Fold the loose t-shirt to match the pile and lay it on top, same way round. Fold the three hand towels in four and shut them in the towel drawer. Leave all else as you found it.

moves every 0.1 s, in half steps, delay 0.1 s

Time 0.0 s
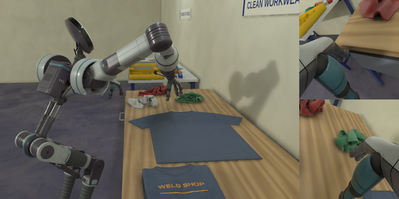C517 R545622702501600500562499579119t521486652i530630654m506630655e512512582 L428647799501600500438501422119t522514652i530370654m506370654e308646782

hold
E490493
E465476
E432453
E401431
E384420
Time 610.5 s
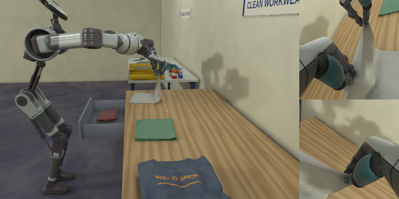C517 R521588736514599501599486510000t520545655i527562654m506561655e416517644 L514592789503600497434504575000t517456653i534441654m506434655e408527879

R453530504499502492500 L464528510502514500500
R453528504500504490500 L466528508500514502500
R451536503500506490500 L464534508500514502500
R453532504500506490500 L466532508500514502500
R453532504498504489500e494520489 L464530508500514500500
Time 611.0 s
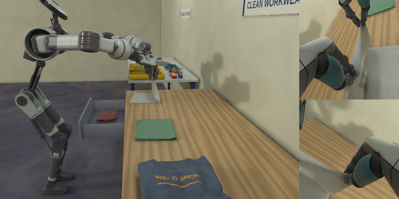C517 R509596738523597501597477506000t520545655i527562654m506561655e413521639 L505599791502600497443504582000t517456653i534441654m506434655e404532884

R453532504498504489500e495520491 L464530508500512500500
R450532505498506489500e495524491 L462530507500512502500
R453532504500506490500e495528493 L464530506500514502500
R453532504500504488500e495528493 L466530506500514500500
R453534504498504487500e498530498 L466534506502514500500
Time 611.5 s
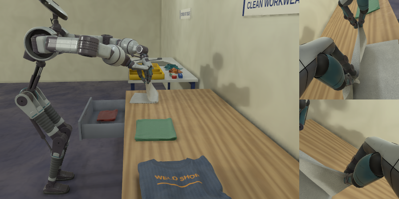C517 R497604739532595499595468502000t520545655i527562654m506561655e411528636 L496607792502600496453504588000t517456653i534441654m506434655e400537889

R452534506498506489500e502532502 L466534506502514502500
R454534506498506489500e502532502 L468532507500512502500
R457538504498504487500e501536504 L470536507500512502500
R457540504499504486500e503536507 L470536507500512500500
R459540505499504486500e504538511 L471536505500514500500
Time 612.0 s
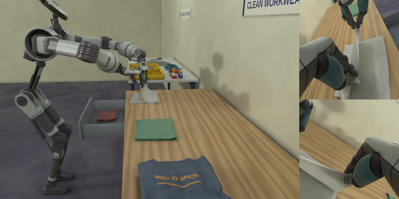C517 R485612741542591497591458499000t520545655i527562654m506561655e411536636 L488615793501600496462504593000t517456653i534441654m507434655e397542892

R460544505499502486500e504542513 L471538505500514500500
R463544504499502486500e502546513 L473538505500514500500
R463544504497502483500e503546515 L472538507502514500500
R460544505497502483500e505546519 L472538507502514500500
R462544506499502484500e504546521 L477536506500512500500
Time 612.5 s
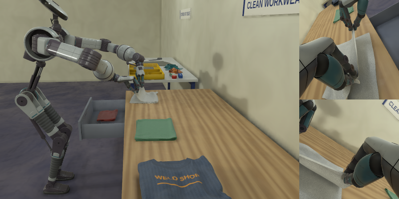C517 R476623742554584494584446498000t520545655i527562654m506561655e412547639 L481625794501600497474504596000t517456653i534441654m507434655e394548894

R467544502499504486500e504546521 L477538504500508502500
R471542503497502485500e504544523 L479536504500506502500
R473540503496502487500e502540521 L483532503500506500500
R480534500498502487500e501534518 L485528503
R484530501500502490500 L487524504502504500500
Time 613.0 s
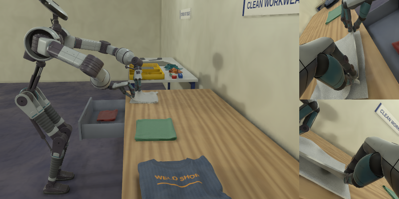C517 R468633743564576492576435497000t520545655i527562654m506561655e413558644 L475634795501600496480504598000t517456653i534441654m506434655e392552895

R486526501499500492500 L489520502
R490520500497500493500 L492516501
R494512499499500496500 L494510501500502500500
hold
hold
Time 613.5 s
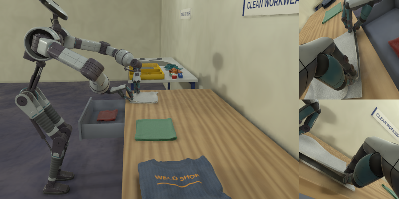C517 R465638743569572492572431497000t520545655i527562654m506561655e413564647 L473638795501600496482504598000t518456653i534441654m506434655e391554895

R500500498
Rt505533487
R502498498t504525491i502491497m500496496 Lt506479492i496508496m500505496
R502494498t502507496i502504499m499509499 L502498502t505496498i497493500m499493499
R502492498t501494498i502513501m500512500 Lt504509499i499481501m500489498
R500492500t501491499i501516499m500516500 Lt505512500i498484499m500487500
R500494500t501489500i500515499 Lt502514501i498481499m500486501
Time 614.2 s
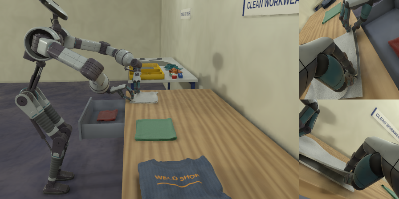C517 R465637743569572492572431497007t521544653i530570655m506571655e412564647 L473637796501600496482504598012t521459652i531428655m506426653e391554896

Rt500495500i500507499m500506499 Lt500506501i498490500m500492501
R502498500t500499500i500501500m500501500 Li500496500m500497500
Lt500499500
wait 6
R500500498
hold
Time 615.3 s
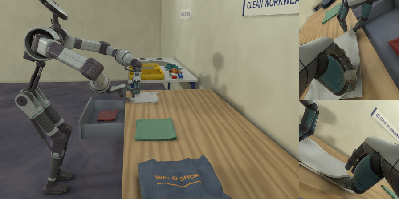C517 R466636743569572492572431498022t521537653i530580654m506579655e412563646 L473637796501600496482504598031t522467653i530417654m506416654e391554896

hold
hold
R490498500e504496503 L500494500
R480494498e500500500 L500488500
R472490499e488514490 L500484500
R468488498e477526480 L498482500
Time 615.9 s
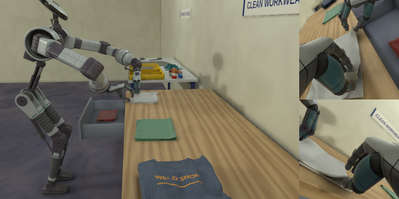C517 R463635743569572492572431498022t521537653i530580654m506579655e413563646 L473636796501600496482504598031t522467653i530417654m506416654e391554896

R472484497499496504500e478510474 L500478500
R480484498501490508500 L500476500
R492486501501492506500 L502484500
hold
L500502500
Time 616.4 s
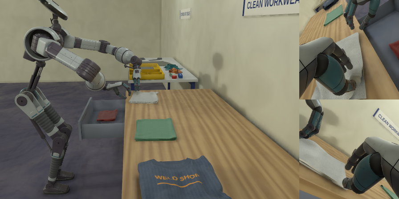C517 R457632743566575495575434501022t521537653i530580654m506579655e408564640 L473631796501600497482504598031t522467653i530417654m506416654e391551897

hold
hold
Re488518490
Re473536481 Le502492500
Re463548477
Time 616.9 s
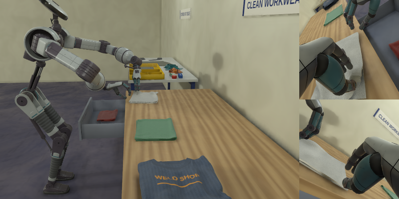C517 R458632743566575495575434501022t521537653i530580654m506579655e407565640 L473631796501600496482504598031t522467653i530417654m506416654e391552897

Re461546479
Re461548481
Re460546483
Re460546485
Re460546487
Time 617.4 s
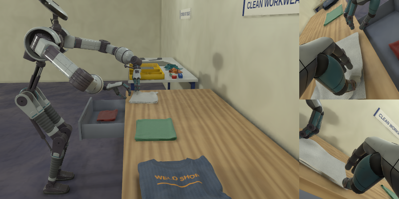C517 R458632743566575494575434501022t521537653i530580654m506579655e398577635 L473631796501600496482504598031t522467653i530417654m506416654e391551897

R500500500e459546489
Re459546491
Re459544493
Re458544495
Re458544497
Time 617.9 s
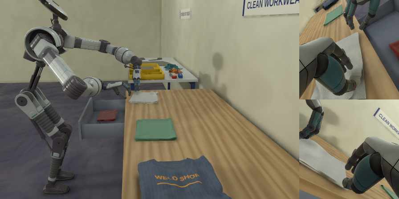C517 R458632743566575494575434501022t521537653i530580654m506579655e388589632 L473631796501600496482504598031t522467653i530417654m506416654e391551897

Re458544499
Re457544501
Re457544503
R500500502e454544506
Re454542508
